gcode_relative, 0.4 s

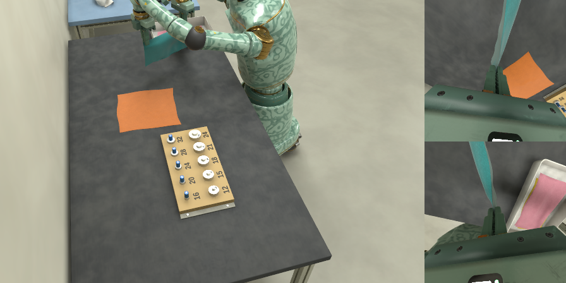R 450 0 189, 0 1 -100, 55 -84 -1, 2. L 634 120 190, 0 0 -100, -54 84 1, 3. Base. Camera 619 1614 1078, -13 -68 -72, -98 19 0

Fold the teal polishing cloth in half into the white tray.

T1 G91 G1 X-30.7 Y16.1 Z6.1 A0.0 B-0.1 C-9.3 S0.0
T2 G91 G1 X-13.2 Y-15.5 Z5.2 A0.0 B0.0 C-9.4 S4.6
